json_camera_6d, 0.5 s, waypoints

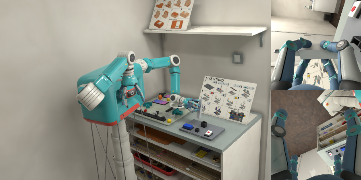R -21 40 1392, 11 93 34, 53 -34 78, 126, tips 0 -73 123, 72 0 123, 0 72 123, -72 0 123. L 450 122 1883, 69 26 -67, -54 81 -24, 28, tips 0 20 122, 20 0 122, 0 -21 122, -21 0 122. Base. Camera 961, -11 -93 -34
{"right": {"position": [-0.021, 0.040, 1.392], "rotation": [-0.841, -0.096, 0.532, 0.529, -0.344, 0.776], "gripper": 0.126, "thumb": [0.000, -0.073, 0.123], "index": [0.072, 0.000, 0.123], "middle": [0.000, 0.072, 0.123], "ring": [-0.072, 0.000, 0.123]}, "left": {"position": [0.450, 0.122, 1.883], "rotation": [-0.477, -0.528, -0.703, -0.539, 0.807, -0.241], "gripper": 0.028, "thumb": [0.000, 0.020, 0.122], "index": [0.020, 0.000, 0.122], "middle": [0.000, -0.021, 0.122], "ring": [-0.021, 0.000, 0.122]}, "base": [0.000, 0.000, 0.000]}

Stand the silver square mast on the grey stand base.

{"right": {"position": [-0.022, 0.040, 1.392], "rotation": [-0.841, -0.096, 0.532, 0.529, -0.344, 0.776], "gripper": 0.126, "thumb": [0.000, -0.073, 0.123], "index": [0.072, 0.000, 0.123], "middle": [0.000, 0.072, 0.123], "ring": [-0.072, 0.000, 0.123]}, "left": {"position": [0.469, 0.138, 1.861], "rotation": [-0.586, -0.438, -0.682, -0.428, 0.882, -0.199], "gripper": 0.013, "thumb": [0.000, -0.004, 0.108], "index": [-0.014, -0.001, 0.097], "middle": [-0.001, 0.014, 0.097], "ring": [0.014, -0.001, 0.097]}, "base": [0.000, 0.000, 0.000]}
